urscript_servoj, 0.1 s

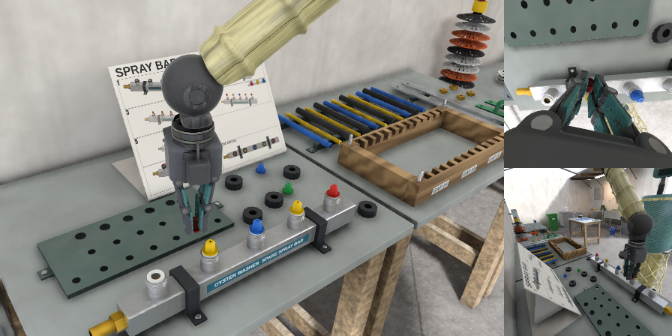R joints 132 1 39 96 -38 -51 88, 716 96 138, -1 0 -100, -55 -83 1, 11. Torso joints 634. Base. Camera 273 530 613, 52 -68 -52, -77 -63 6
servoj([2.3110, 0.0183, 0.6846, 1.6790, -0.6598, -0.8901, 1.5357])
rq_move(229)
set_torso([0.634])
set_base([0.000, 0.000, 0.0000])

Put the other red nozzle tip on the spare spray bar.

servoj([2.3183, -0.0420, 0.7039, 1.6407, -0.6125, -0.9024, 1.6329])
rq_move(236)
